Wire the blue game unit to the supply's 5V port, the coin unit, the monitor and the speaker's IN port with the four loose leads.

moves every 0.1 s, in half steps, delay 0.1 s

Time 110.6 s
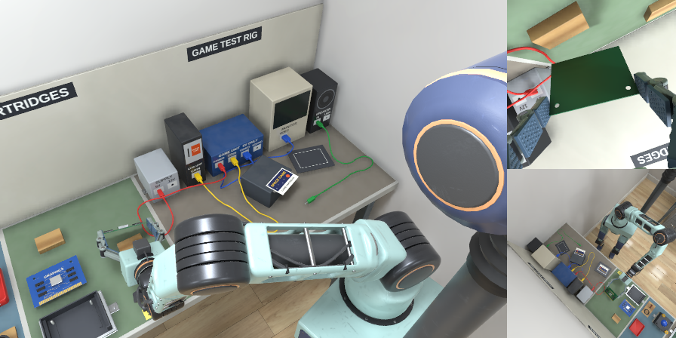C548 R424719391448533579415486449111e490616314

R499524502508494490500
R500520500
R500512500
hold
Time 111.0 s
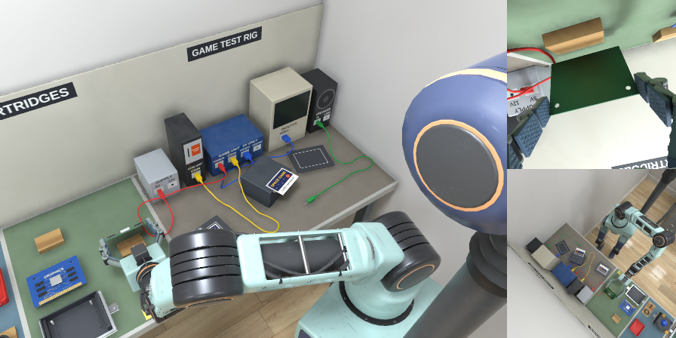C548 R423725391447532579417500444111e488621313

hold
hold
R499502496
R500506490
R500510484
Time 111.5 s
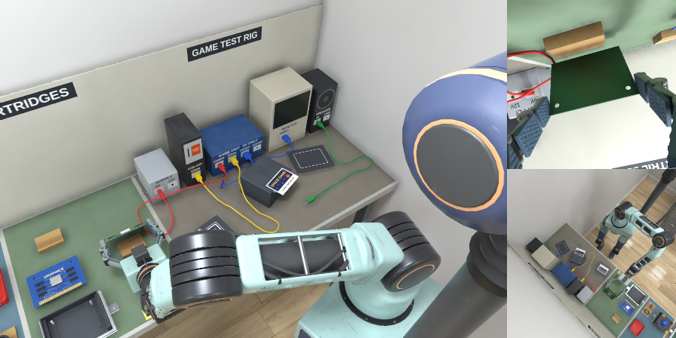C548 R423725391447533578417500444111e488622313

R500514482501500498508e502514481
R502516483e502514481
R506516484500500500500e500512490
R507516488
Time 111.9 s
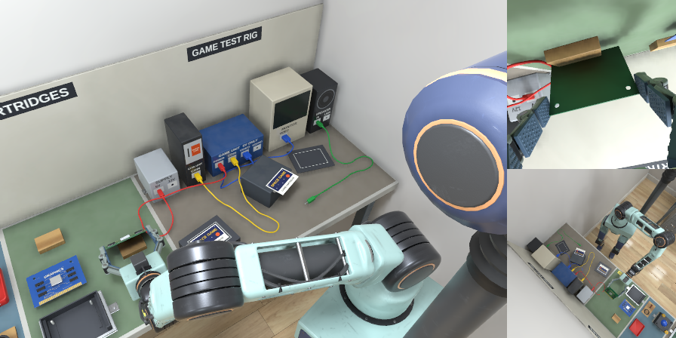C548 R423728387448533579417501444111e488625310

R507518488
R505520488
R506520490
R504520493
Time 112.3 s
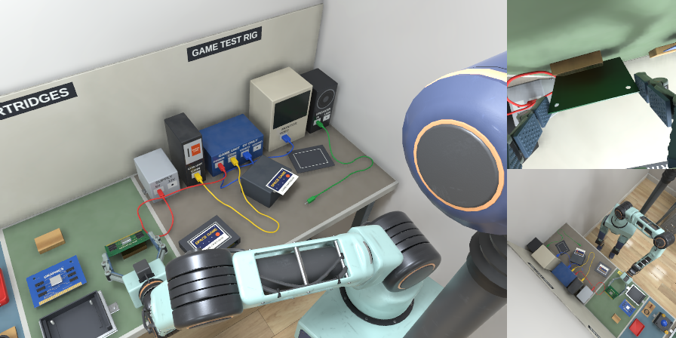C548 R425732385448532579417500445112e487628309

R503522495
R503522497
R501520498
R501518498
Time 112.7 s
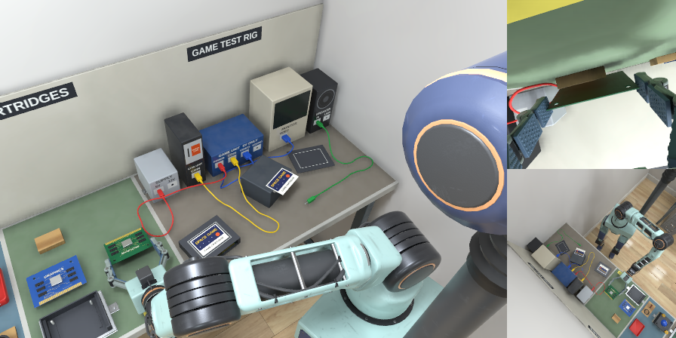C548 R426737384448532579417500444112e486632308

R500516500
R500512500
R500508500
hold
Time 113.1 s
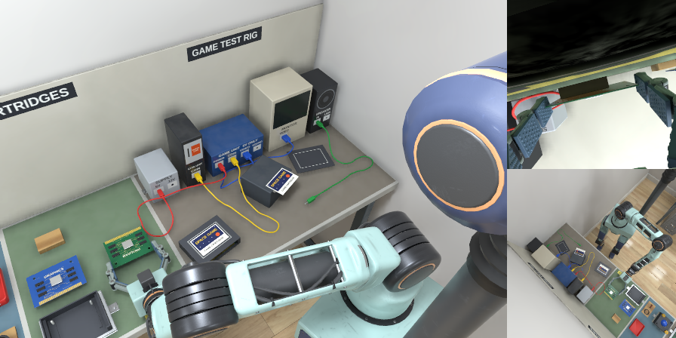C548 R426740384448532579417500445112e486635308

R500504500
hold
hold
R498506500
R498506500498500500510
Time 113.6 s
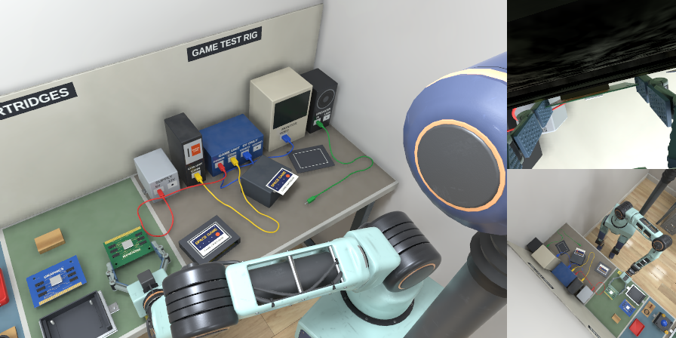C548 R426740384448532579417501444112e486635308

R498506500498500500507
hold
hold
R500500500500500500510
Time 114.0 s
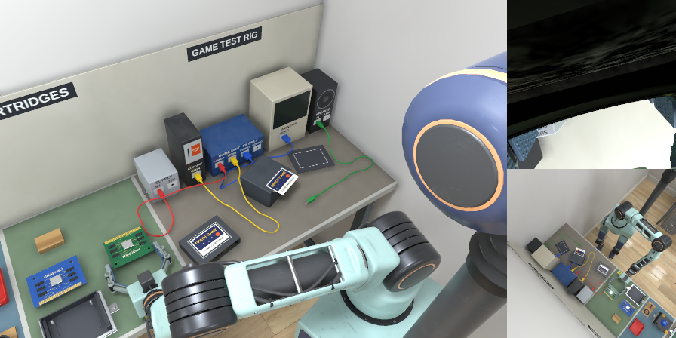C548 R426741384448533579417500445119e485636308

hold
hold
hold
hold
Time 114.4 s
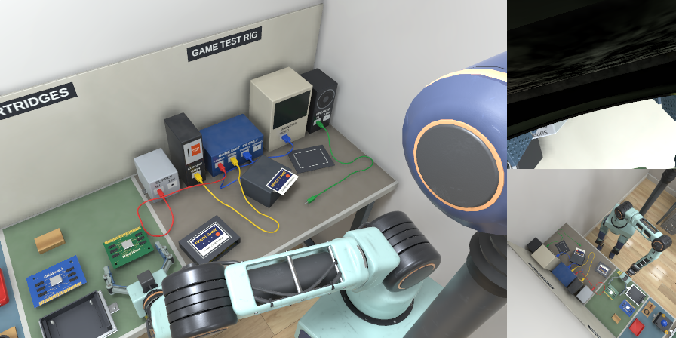C548 R426741384448533579417500445129e485636308

hold
R507476494497500497500
R514450489492500494497
R519432485488502493500
R526426488486504491481
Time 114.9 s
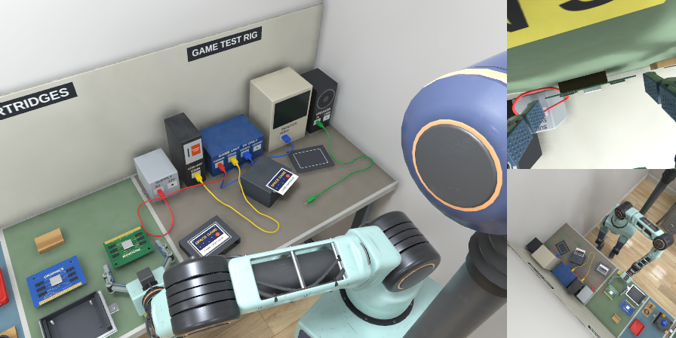C548 R427736382448536578417500444127e487628308

R544434496483510490500
R563448507481518488467
R571462514479522489500
R574472519479524491469
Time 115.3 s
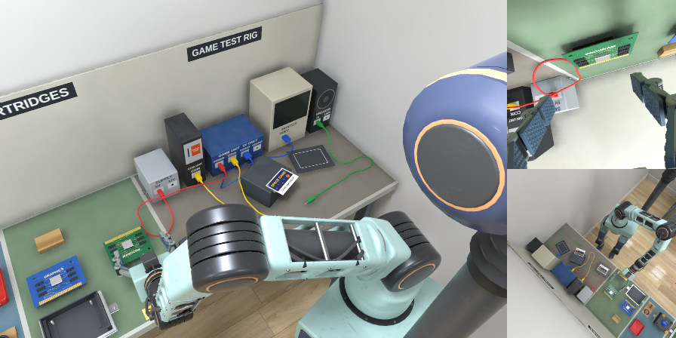C548 R437722381457549575413500450098e496605313

R575476521481524490500
R575476521481524490464
R577478523480524493500
R580478526478526493477
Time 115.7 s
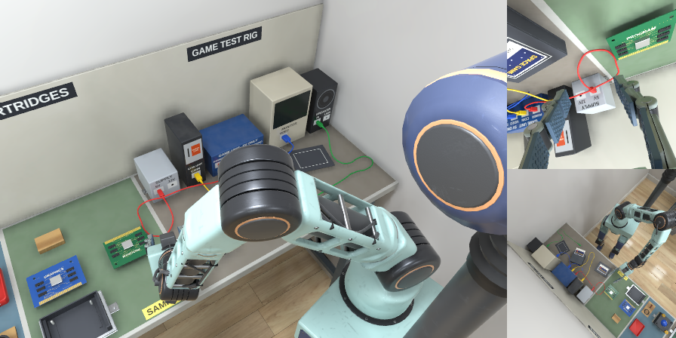C548 R453715385473563573406500466056e506590323

R583480530476528493500
R584486533476528493490
R583490540476528495500
R584494542474528496500
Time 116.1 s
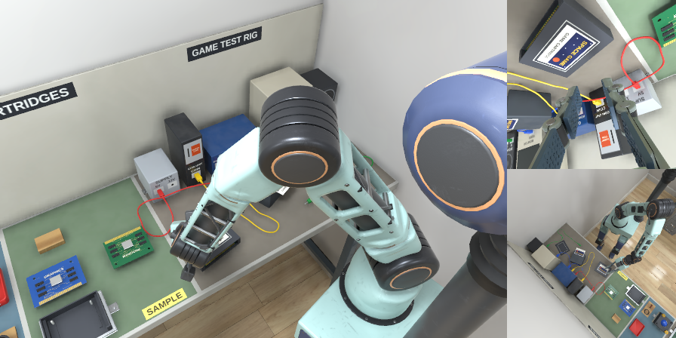C548 R471711391490576564401499485030e517579334

R582496544473528498500
R581498545475528500500
R583498546475528500500
R581498545476526502500
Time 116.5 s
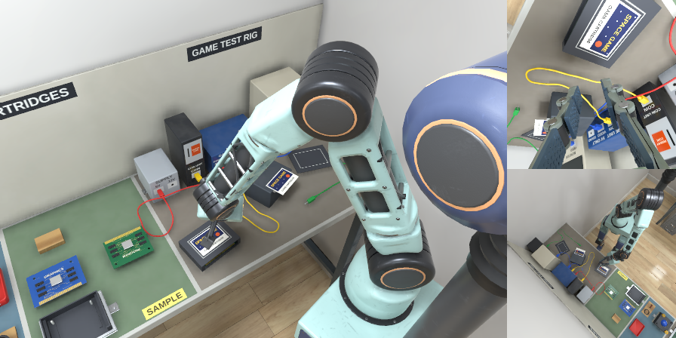C548 R489710401502587548400499506030e528572347

R578498543476526504500
R581498545474526504500
R579498545475526506500
R579498545477526508500
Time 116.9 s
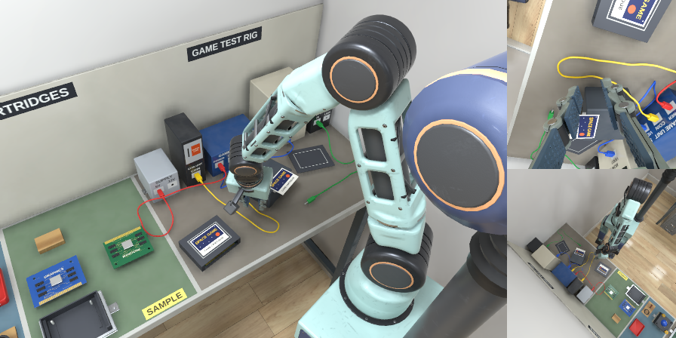C548 R507709411508595530403500526030e539569358

R579500545477526508500
R577502545478526509500
R576504550476526512500
R574506550478526511500
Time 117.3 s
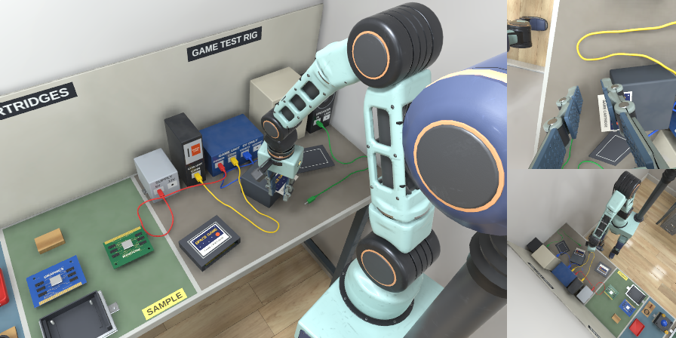C548 R524709421505599511411500545030e549569368

R574510552480526513500
R573512555481526515500
R571512555481526515500
R568516554483526514500
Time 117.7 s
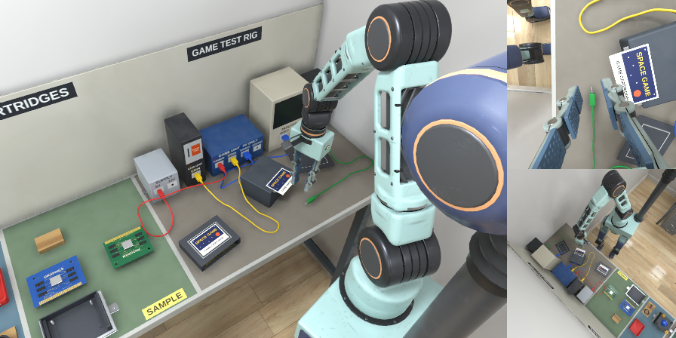C548 R541711433495600494422500562030e557573382

R553538541487520513500
R536560529492514510500
R515562513497508505500
R502548500e497526530
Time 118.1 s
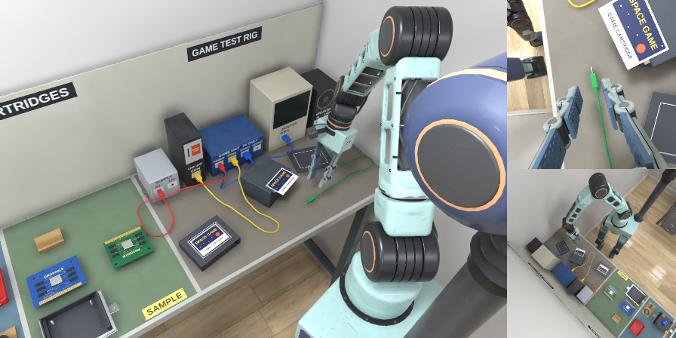C548 R553719442483597485432500574030e566582397

R497528497
hold
hold
hold
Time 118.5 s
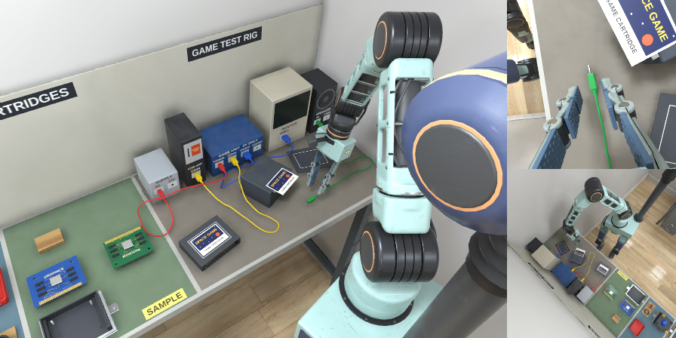C548 R553726442483597485433500575030e566586401

R497520497500504498500
R493540496500506498500
R493544496500504500500
R495538497
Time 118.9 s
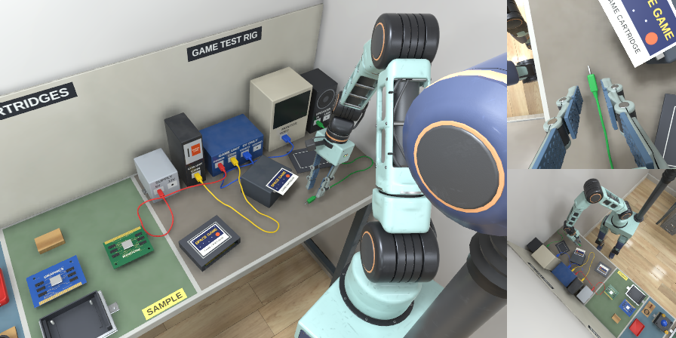C548 R552730442483597485435500576030e565588404

R497532497500502500500
R498526499
R498514500
hold
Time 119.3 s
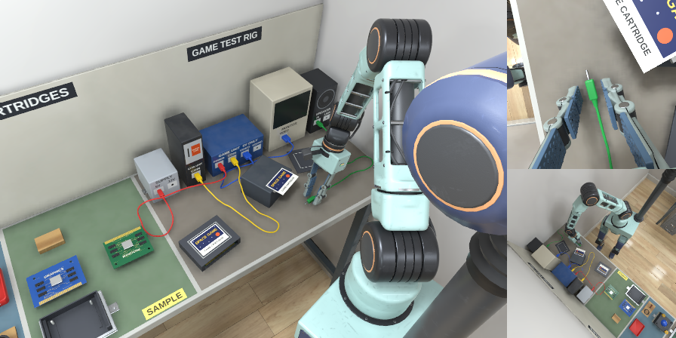C548 R551738441483597485436500577030e566593408

hold
R500500498500500500470
hold
R500500500
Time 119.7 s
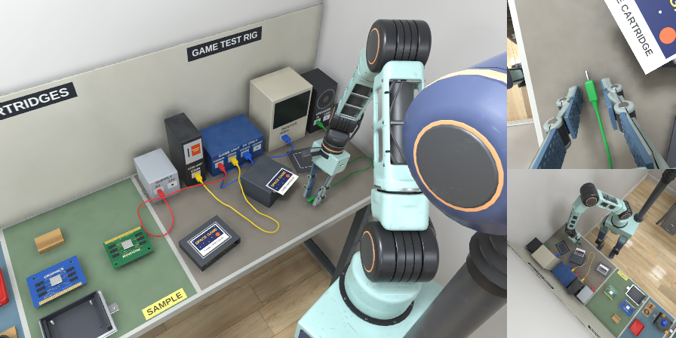C548 R551738441483597485436500577026e566593408

hold
hold
hold
hold
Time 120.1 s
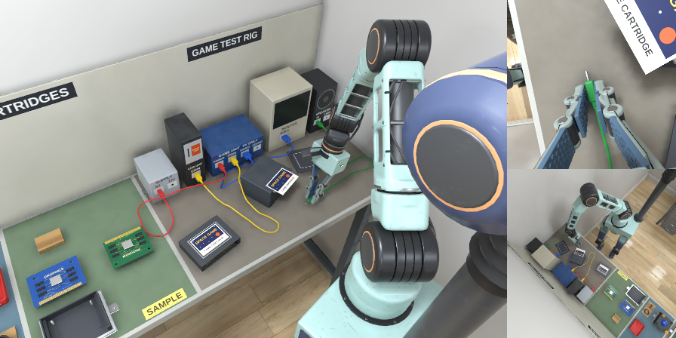C548 R551738441483597485436500577011e566593408

hold
R500474500
R500450502500502500500
R502440508500510500500
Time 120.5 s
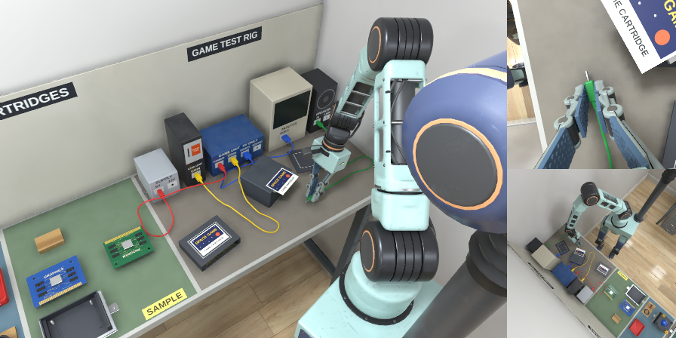C548 R551734441483597486436500577011e566591407

R503444520500522500500
R504462536500542500500
R505482548498558500500
R498490554498564500500
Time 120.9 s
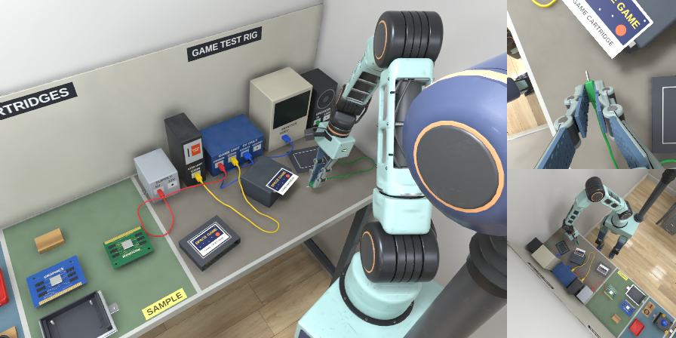C548 R552724447480598490457500590011e565585400

R489492556500566500500
R474494554502568500500e467504502
R461496552500568500500e457506502
R453496552500566500500e453506501
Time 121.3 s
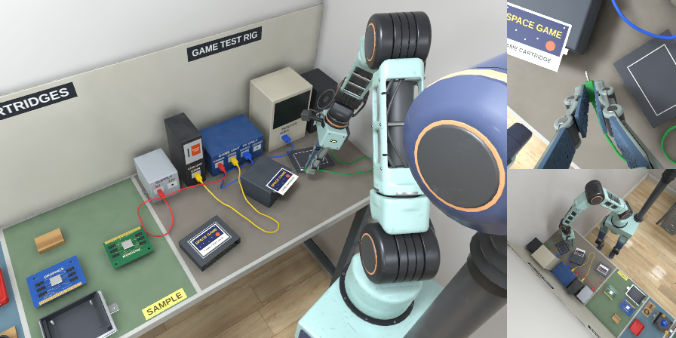C548 R548723459477597501507501600011e562587402

R450496551500566500500
R445496554500566500500
R437498556500566500500
R426498561500564500500
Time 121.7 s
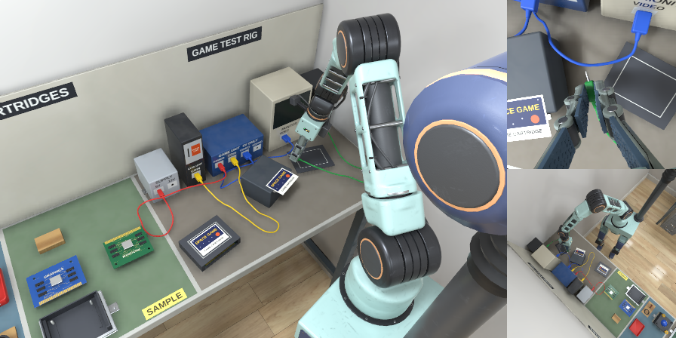C548 R537722471480597511554502584011e550589402

R421500556502558500500
R421502531502542500500
R425502504502526500500
R441504485500514502500
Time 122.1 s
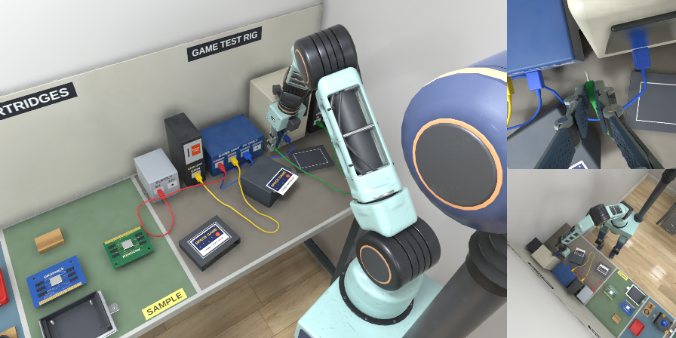C548 R519722480486597518581501559011e534595402

R458512477500504502500e472504484
R477520483e482508494
R490524492e493510504
R498516499e499508506
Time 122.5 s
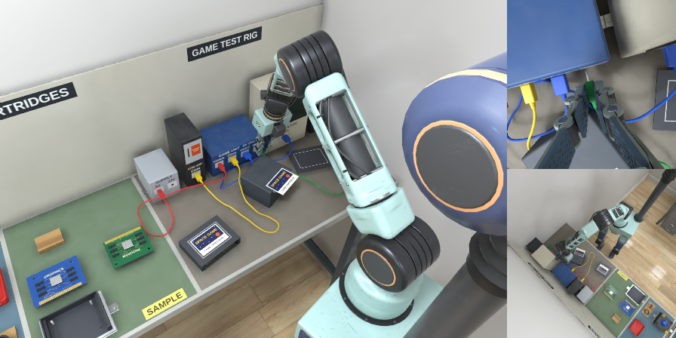C548 R511725476486597519583501555011e526597398

Re501502504
hold
R500500498
hold
R502500501500500498500
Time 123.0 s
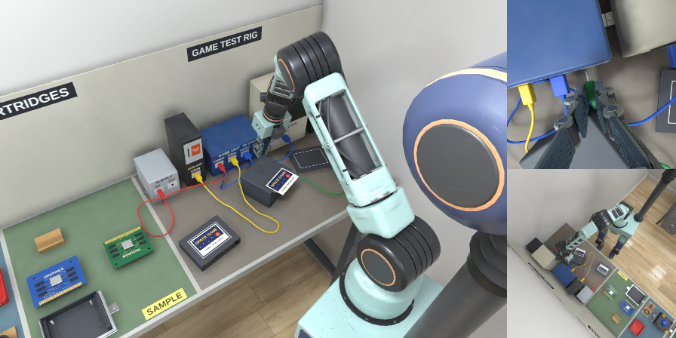C548 R511727476486597519583501556011e526598399

R505502505
R505504505500502498500
R506502507500502498500
R503500505500500498500
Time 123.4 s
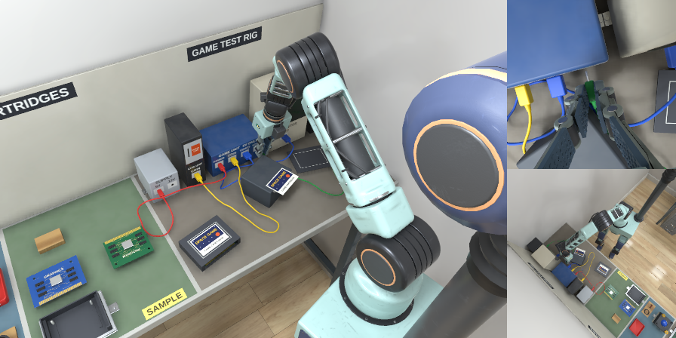C548 R512727477487597518583500555011e526599400

R500500502500500498500
R500500500
hold
hold
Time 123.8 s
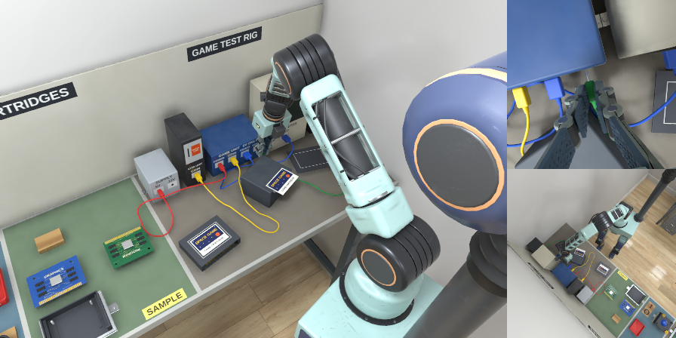C548 R512727477489598518584500555011e525599400

hold
R499500504
R496502509
R493502514
R490500517
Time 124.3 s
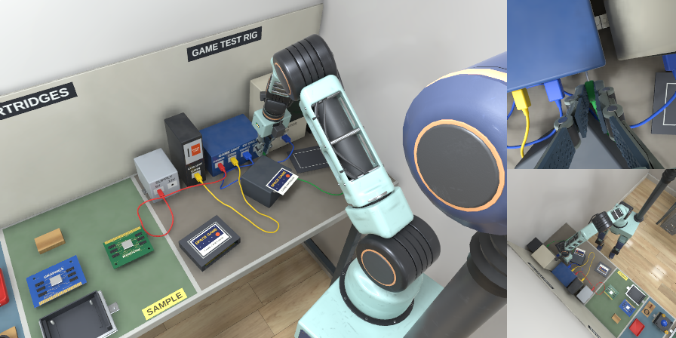C548 R512727478489598518584500555011e525600400

R488500519502500501500
R487500522
R485498524505500503500
R485498524
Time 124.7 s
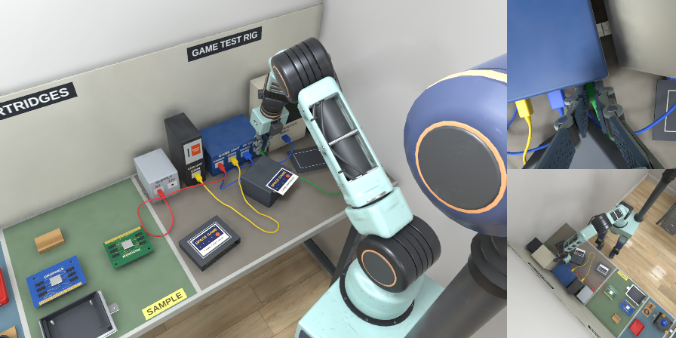C548 R510727481488598518583500555011e524602401

R485498524
hold
R490500519
R495500512504502501500
